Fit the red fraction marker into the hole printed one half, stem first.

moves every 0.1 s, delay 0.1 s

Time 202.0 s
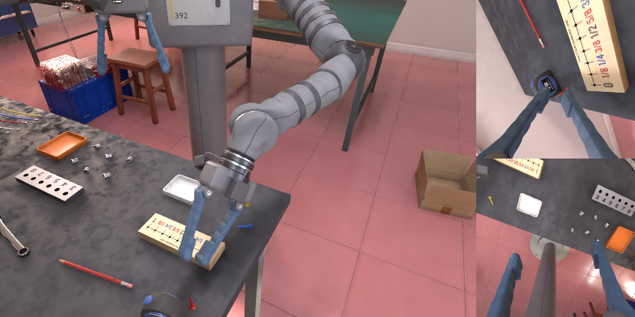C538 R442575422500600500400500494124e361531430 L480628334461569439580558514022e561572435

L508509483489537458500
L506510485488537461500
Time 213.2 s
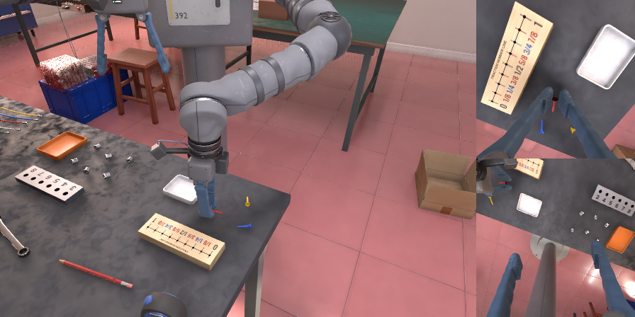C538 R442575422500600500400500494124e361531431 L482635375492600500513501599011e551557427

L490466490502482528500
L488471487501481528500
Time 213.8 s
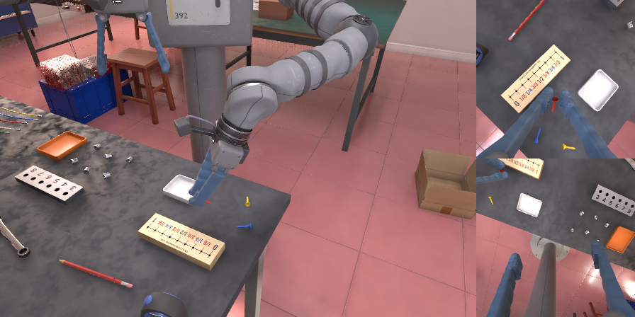C538 R442575422500600500400500494124e361531431 L476623369450586491482500598011e567562434

L487491481492481528500e526530524
L487495481491481528500
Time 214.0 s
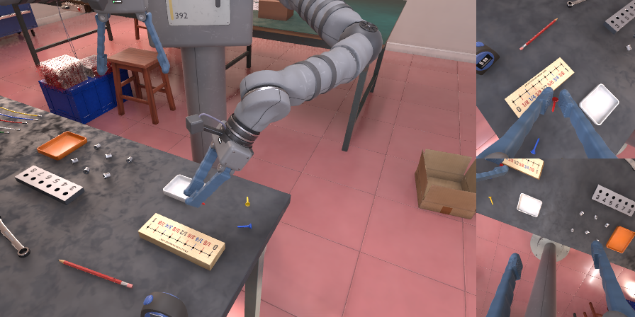C538 R442575422500600500400500494124e361531431 L474621366440578482472500596011e571567437

L487498481489482527500
L488501481488481527500
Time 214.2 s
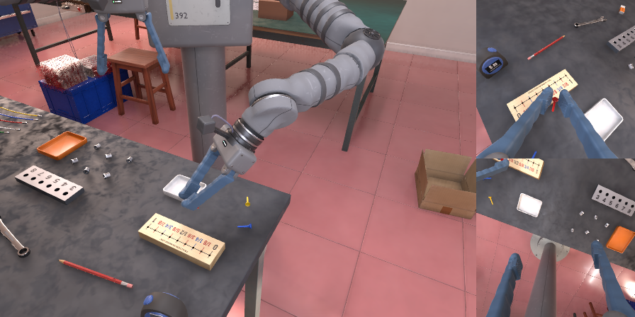C538 R442575422500600500400500494124e361531431 L471620362430564470461500592011e574572441

L489504481487481526500
L490507483485481526500
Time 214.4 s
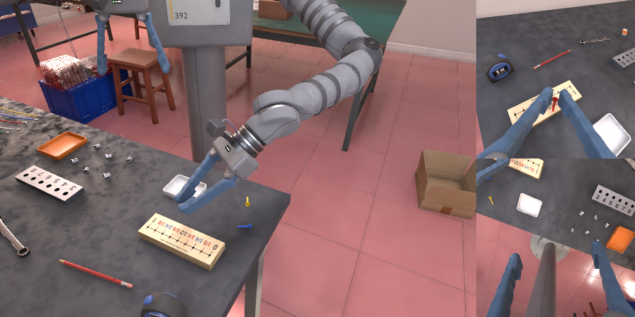C538 R442575422500600500400500494124e361531431 L470621359425552458451500587011e576579445

L491509485484481525500e491559536
L492510488483482523500e480568542
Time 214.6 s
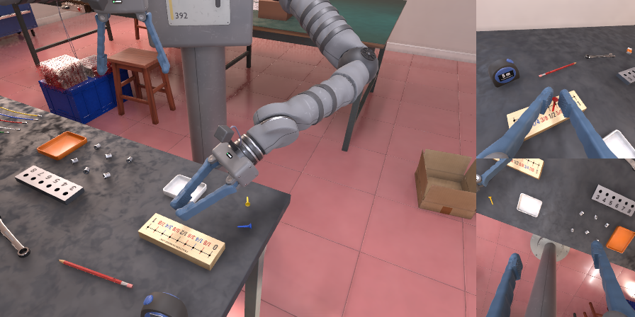C538 R442575422500600500400500494124e361531431 L469622357424542450445500583011e575587450

L494512491484484520500e471569544
L497516492487487515500e471555536
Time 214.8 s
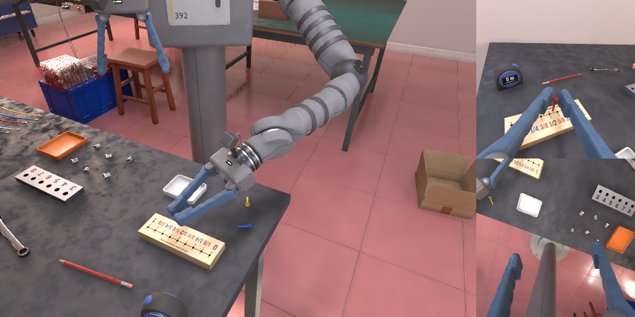C538 R442575422500600500400500494124e361531431 L467623356425528440438500578011e572597456

L498519494491490510500
L499516496
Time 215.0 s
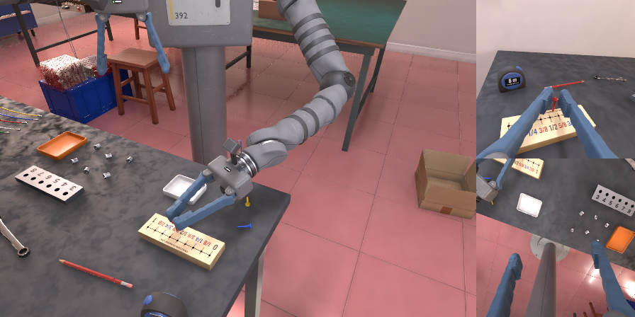C538 R442575422500600500400500494124e361531431 L467626354427520435433500575011e568604461

hold
hold
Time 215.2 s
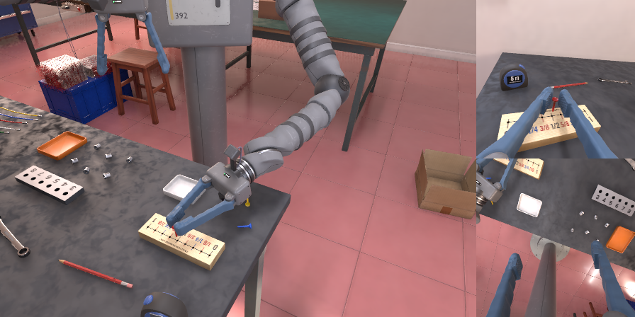C538 R442575422500600500400500494124e361531431 L467628354428517432431500573011e566606462

hold
hold
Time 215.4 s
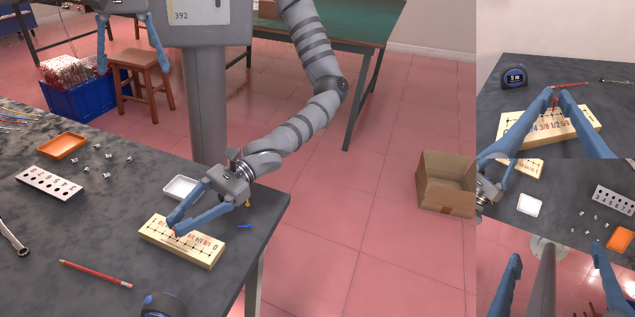C538 R442575422500600500400500494124e361531430 L467628354428517432431500573011e566606462

hold
L499501501499500501500
L500504501e513479484
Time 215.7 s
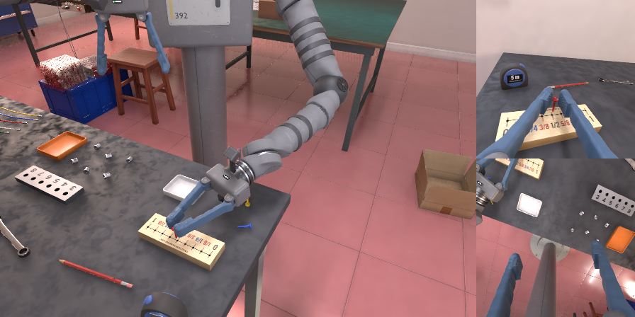C538 R442575422500600500400500494124e361531430 L467628354428517432431500573011e566606462

L502506500e515474481
L503507499e513475481
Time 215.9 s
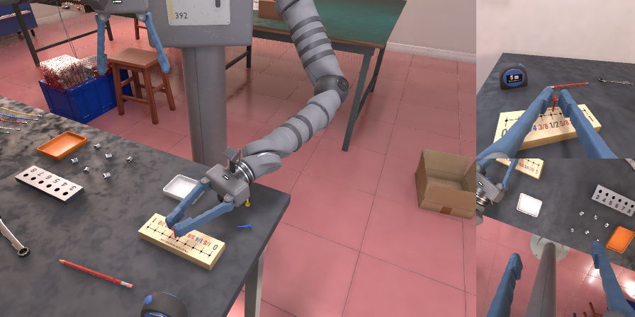C538 R442575422500600500400500494124e361531430 L466629354428515432431500573011e568602459

L502507500e508480485
L501506500e505483487
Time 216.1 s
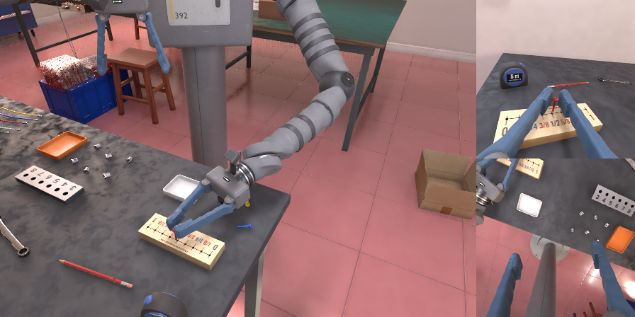C538 R442575422500600500400500494124e361531430 L467630354428515432431500573011e570599457

L500507500500500500500e503486489
L501507500e501490492
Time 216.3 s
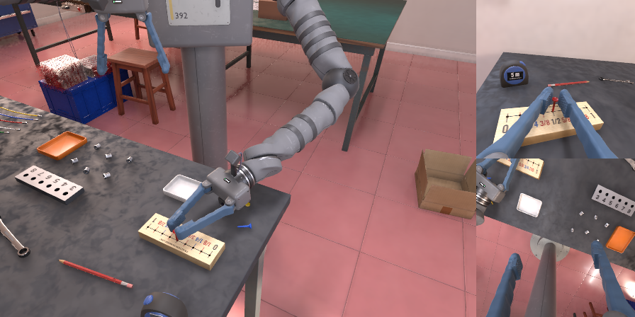C538 R442575422500600500400500494124e361531430 L467631354428515432431500573011e570596455

L501507500e500494494
L501507500e499496496
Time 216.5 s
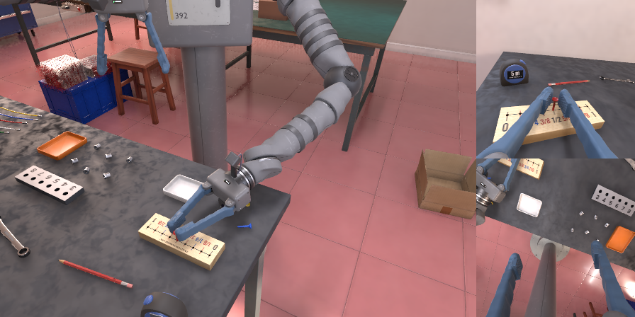C538 R442575422500600500400500494124e361531430 L467632354428515432431500573011e570595454

L500505500e499497497
L500504500
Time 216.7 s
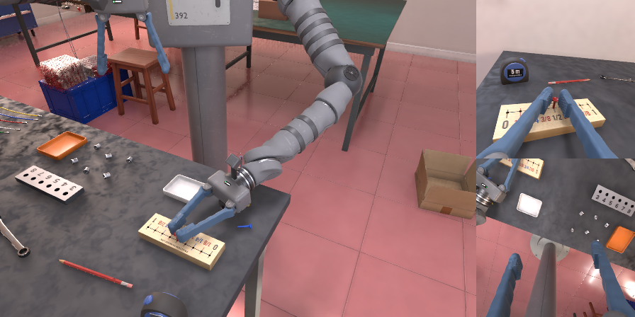C538 R442575422500600500400500494124e361531430 L467633354428515432431500573011e570595453

hold
hold
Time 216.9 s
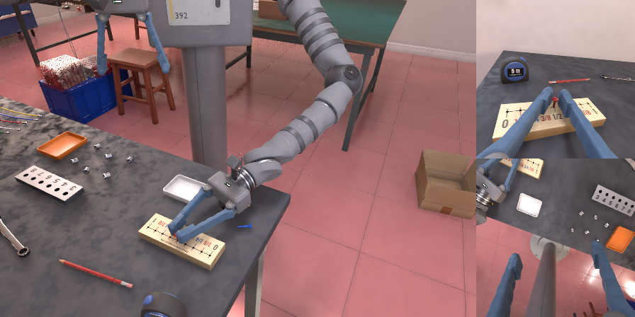C538 R442575422500600500400500494124e361531430 L467633354428515432431500573011e570594453

hold
hold
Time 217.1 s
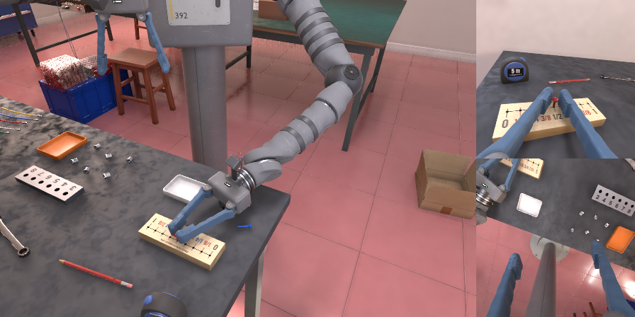C538 R442575422500600500400500494124e361531430 L467633354428515432431500573011e570594453

L500503500500500500529
hold
hold
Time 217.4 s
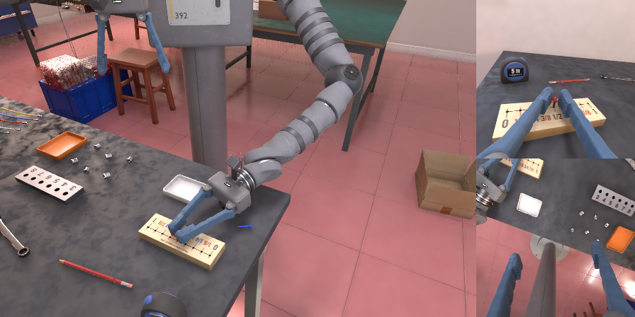C538 R442575422500600500400500494124e361531430 L467633354428514432431500573011e570594453

hold
L499501500
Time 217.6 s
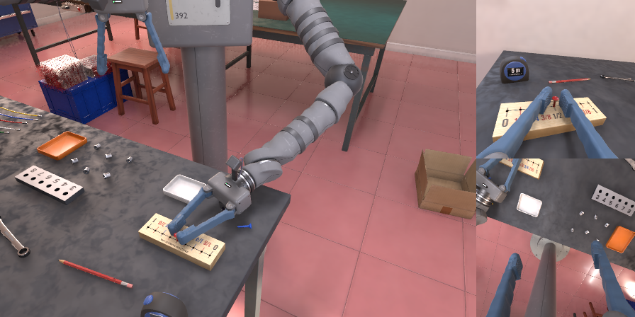C538 R442575421500600500400500494124e361531430 L467634354428515432431500573037e570594452

hold
L500495501500500500530
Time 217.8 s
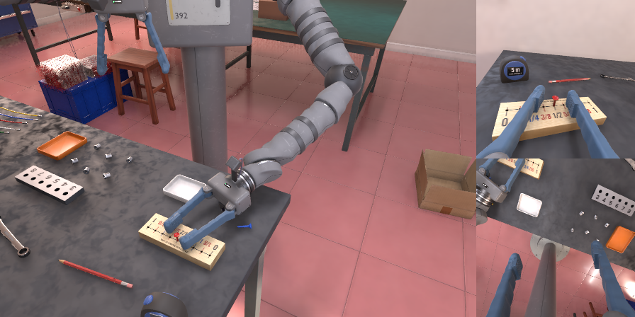C538 R442575422500600500400500494124e361531431 L467634354428515432431500573040e570594452

L502486502e505507510
L505474505e514497507
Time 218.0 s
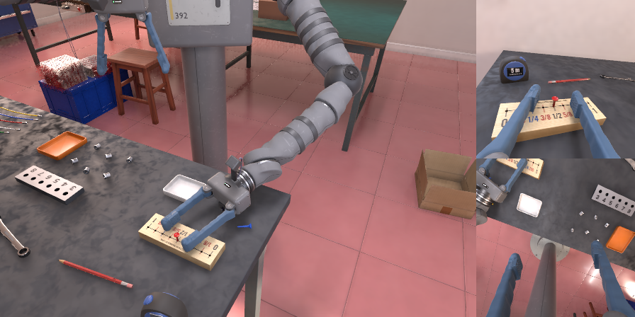C538 R442575422500600500400500494124e361531431 L467633354428515432431500573070e571595453

L510464510e525478499
L515458514
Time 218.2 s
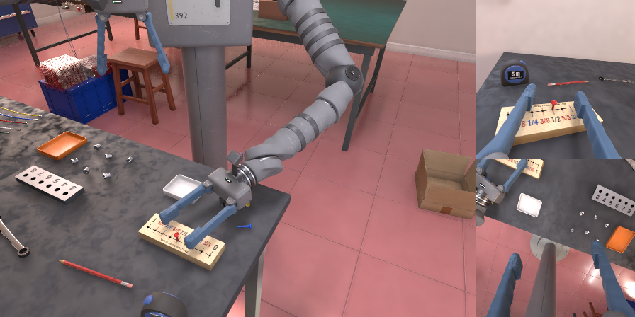C538 R442575422500600500400500494124e361531431 L468628355428515432431500572070e573593454

L520455520
L524457523
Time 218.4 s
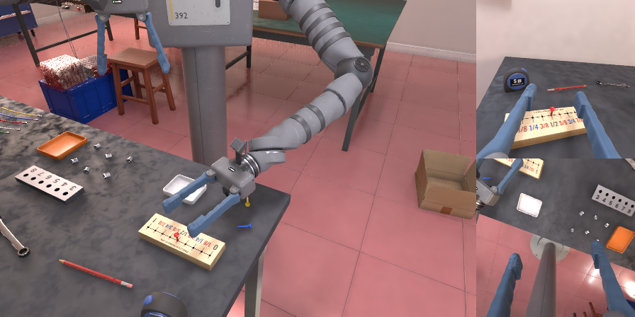C538 R442575422500600500400500494124e361531431 L471621358428514432431500572070e580585452

L523463523
L519472519
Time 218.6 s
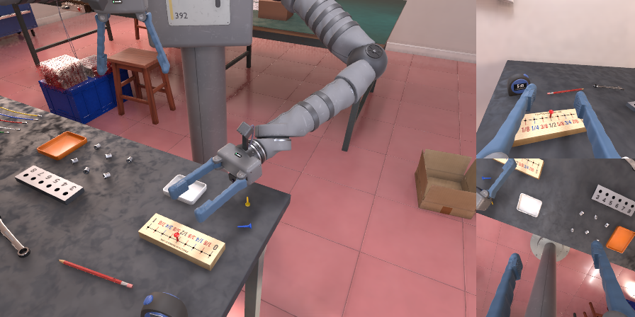C538 R442575422500600500400500494124e361531431 L475614362429515431431500572070e586578452

L511483512
hold
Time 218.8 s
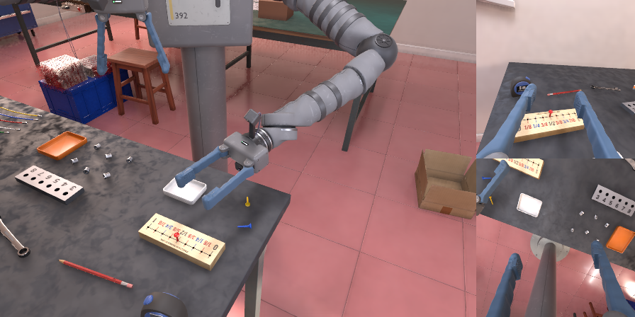C538 R442575422500600500400500494124e361531431 L478611364429515432431500572070e589574453

hold
hold
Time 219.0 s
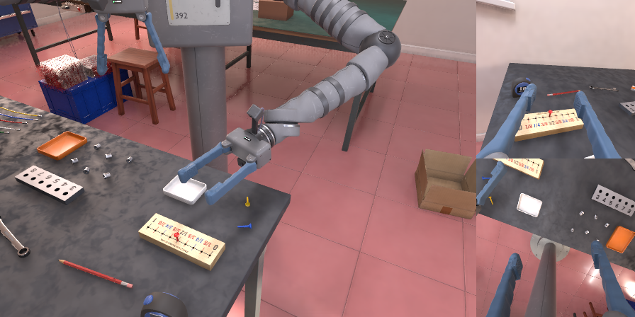C538 R442575422500600500400500494124e361531431 L478610365428515432431500572070e590573454

hold
hold
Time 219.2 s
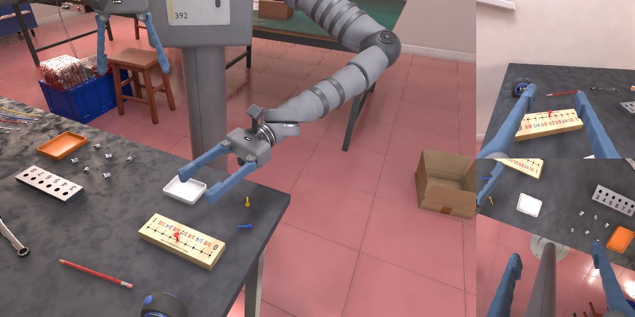C538 R442575422500600500400500494124e361531430 L478610365428515432431500573070e590574454

hold
hold
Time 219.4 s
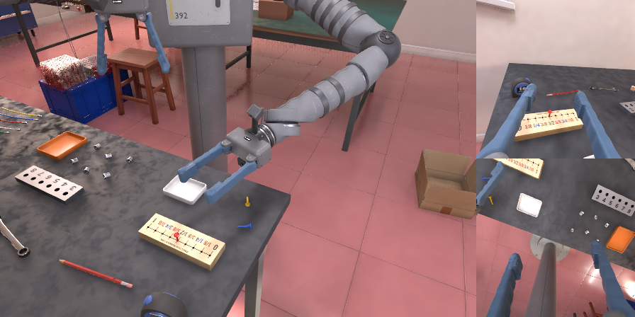C538 R442575422500600500400500494124e361531430 L478610365428515432431500573070e590574454

hold
hold
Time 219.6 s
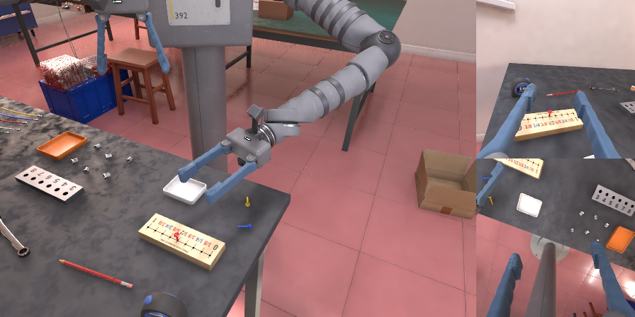C538 R442575422500600500400500494124e361531430 L478610365428515432431500573070e590574454

hold
hold
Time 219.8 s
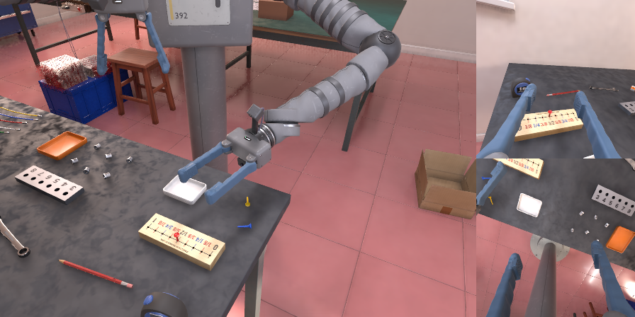C538 R442575422500600500400500494124e361531430 L478610365428515432431500573070e590574454

done
